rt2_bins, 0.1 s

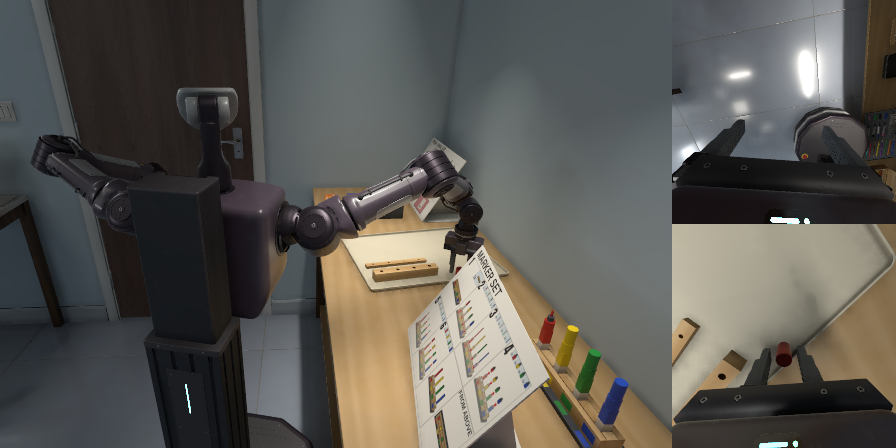R 443 -613 33, 0 0 -100, -32 -95 0, 37. L 404 380 3, 0 0 -100, 0 -100 0, 110. Base. Camera -757 -399 706, 90 14 -41, 17 -99 2

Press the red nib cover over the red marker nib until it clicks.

0 128 128 128 128 128 128 228 128 128 128 128 128 128 0 128 128 128
